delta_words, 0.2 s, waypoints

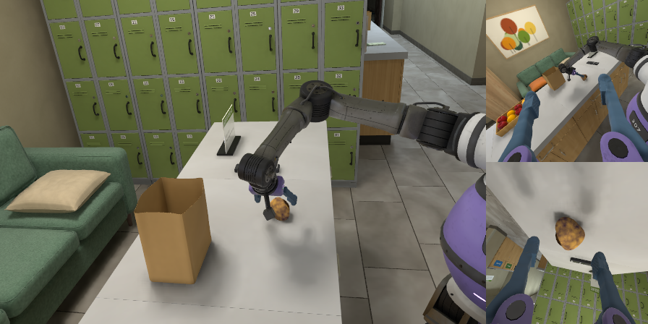R 48 568 938, 23 76 61, -95 4 32, 90. L 439 195 467, -68 17 72, 73 9 67, 100. Camera 656, -3 43 90, 100 8 0

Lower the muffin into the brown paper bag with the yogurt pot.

R right 7 down 29 away 15 tipaway 3 ccw 1 tipright 1 L right 0
